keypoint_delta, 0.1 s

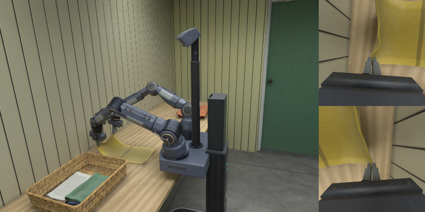R -406 701 1729, -26 96 11, -89 -28 37, 2. L -479 709 1530, -14 93 34, 89 27 -37, 3. Base. Camera 1612, -1 28 96, 100 5 0

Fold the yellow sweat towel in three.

R500500500497499502505501498 L501500500504501499496499502 B500500500
